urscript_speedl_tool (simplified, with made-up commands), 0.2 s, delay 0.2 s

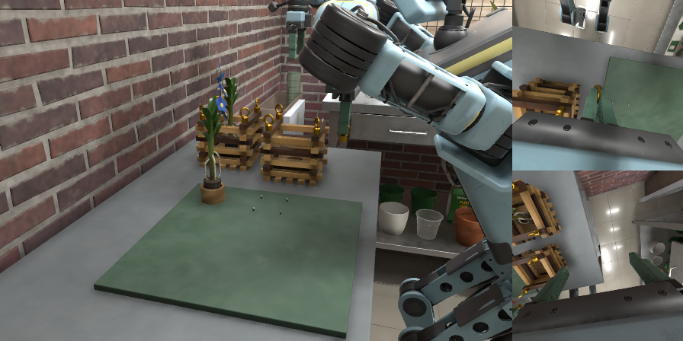R 126 146 1374, 0 100 0, 29 0 96, 110. L 196 260 925, 0 100 -1, -33 -1 -94, 5. Base. Camera 433, 0 36 93, 100 0 0

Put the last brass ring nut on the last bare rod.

right: speedl(in_tool([0.000, 0.000, 0.000, 0.00, 0.00, 0.00]), a=5)
right: rq_move(0)
left: speedl(in_tool([0.034, -0.276, -0.024, -0.04, 0.00, -1.85]), a=5)
left: rq_move(255)
set_base([0.000, 0.000, 0.00])
